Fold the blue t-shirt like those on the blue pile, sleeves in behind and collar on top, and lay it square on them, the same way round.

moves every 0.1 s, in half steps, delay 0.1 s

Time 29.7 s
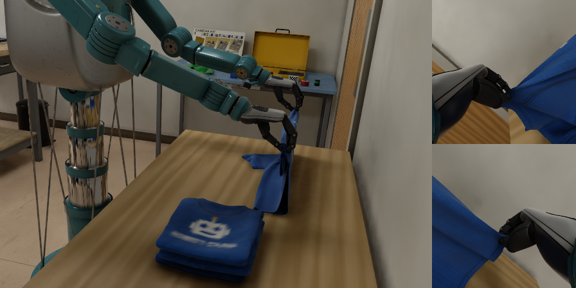C520 R552590498546588488585452479000t513545622i523554624m505558625e444528497 L578590602546588488414547521000t517457622i523442625m504443624e472544644

R497508501 L497508501
R496514500 L496516500
R494520500 L496520500502500501500
R493524502 L493524502
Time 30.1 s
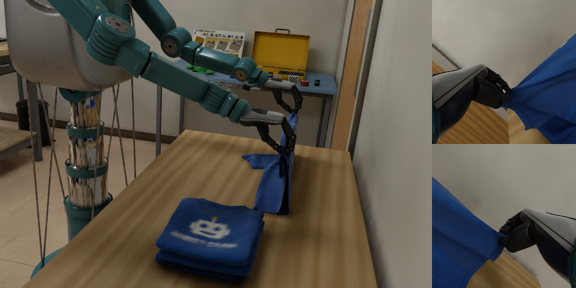C520 R551592498546588489586453479000t513545622i523554624m505558625e444529498 L577592602546588488414547521000t517457622i523442625m504443624e471544643

R492526504 L493526502
R490526503500502500500 L490528503
R491526501 L490526503
R490524503e499508508 L489524502
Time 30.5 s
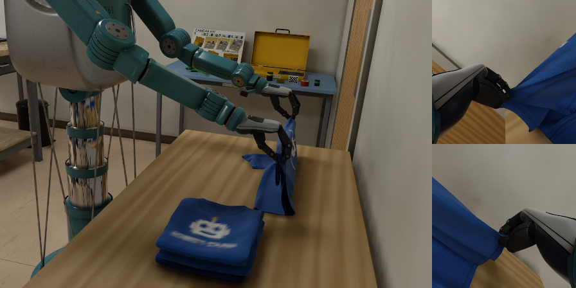C520 R550597498546588488585453478000t513545622i523554624m505558625e443532501 L576598602545588489414547521000t517457622i523442625m504443624e471545642

R488524504e498508506 L489524502
R487522501501500498500 L488524504501500498500
R486524503 L486524503
R484524503499500497500 L484524503499500497500
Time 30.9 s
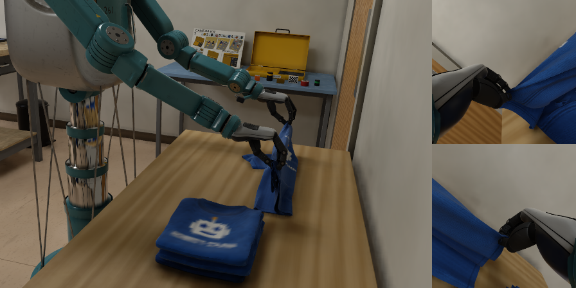C520 R547603499546588489585453478000t513545622i523554624m505558625e443535503 L573603603546588489415547522000t517457622i523442625m504443624e469546640

R483524505 L483524505500500496500
R483524506499500497500 L483524506
R483522505 L483522505499500497500
R482522504499500497500 L482522504499500497500
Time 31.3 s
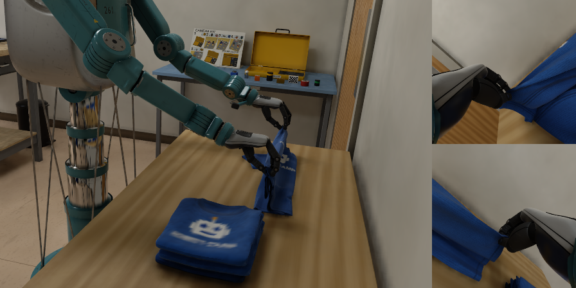C520 R544608500548587488584451478000t513545622i523554624m505558625e440538505 L570608604548587489416549522000t517457622i523442625m504443624e465548638

R480522503500500496500 L477522504499500497500
R477522504 L476522506
R477522504499500497500 L476522506500500496500
R479520505499500497500 L479520505
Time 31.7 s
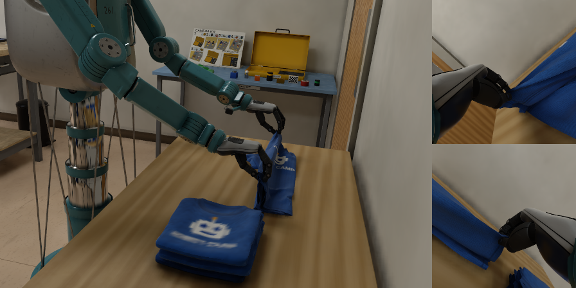C520 R539612501549586488583449478000t513545622i523554624m505558625e437541506 L565613605549586488417551521000t517457622i523442625m504443624e461551636

R481518506 L481518506
R483514505501500498500 L486512503501500498500
R489510502 L490508503
R496504500
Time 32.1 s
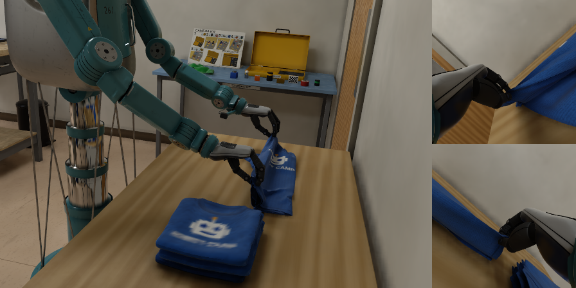C520 R535616502551585487583448478000t513545622i523554624m505558625e435544506 L562616606551585488418553521000t517457622i523442625m504443624e458552635

L499502502
hold
hold
hold
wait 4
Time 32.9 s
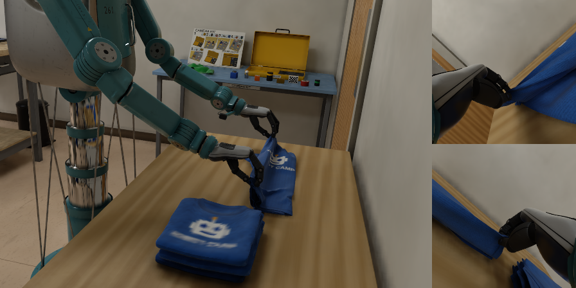C520 R535616502551585488582448478000t513545622i523554624m505558625e434544506 L561617606551585488418552521000t517457622i523442625m504443624e457552635

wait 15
R496502500 L496502500
R493506502 L493504502498500499500
R486510503498498499500 L487508501
R481512506 L483510505
R477514504 L477514504
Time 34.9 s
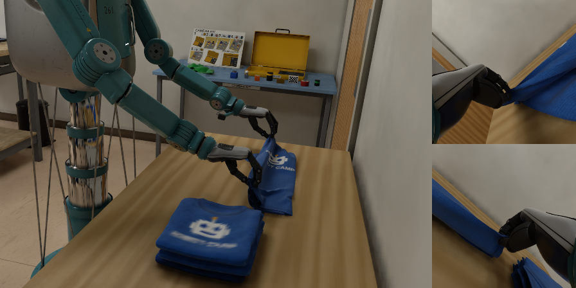C520 R534617503551585487583447479000t513545622i523554624m505558625e433545506 L560617606551585487418553521000t517457622i523442625m504443624e456553635

R475516504 L475516505
R475518505 L475518505e478512509
R474516507499500497500 L474516507e479510511
R474514507 L474514507e478510509
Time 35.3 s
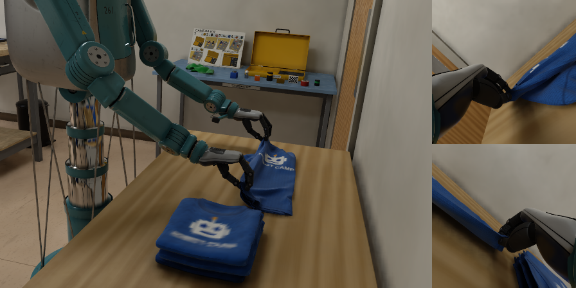C520 R529621504551585487583447480000t513545622i523554624m505558625e429547505 L555621607551585487418553521000t517457622i523442625m504443624e451556636

R476514506 L478512507498500499500e481508506
R479512505 L479512505e481508506
R479510505 L479510505e481508506
R477510504 L479510505e479508505
